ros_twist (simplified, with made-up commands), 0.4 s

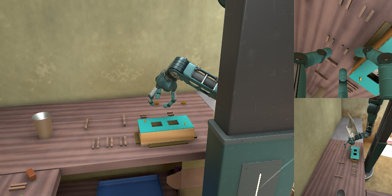R 300 197 118, 31 25 -92, -95 7 -31, 51, tips 0 -33 152, 29 17 152, -29 17 152. Base. Camera -621 358 534, 91 -11 -39, -13 -99 -3

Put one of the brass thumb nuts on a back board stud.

twist: {linear: {x: 0.225, y: -0.010, z: -0.024}, angular: {x: -0.03, y: -0.01, z: -0.10}}
gripper: {position: 0.038}
thumb: {thumb_x: 0.000, thumb_y: 0.004, thumb_z: -0.001}
index: {index_x: -0.007, index_y: -0.003, index_z: -0.001}
middle: {middle_x: 0.007, middle_y: -0.006, middle_z: -0.001}
cmd_vel: {linear: {x: 0.000, y: 0.000}, angular: {z: 0.000}}
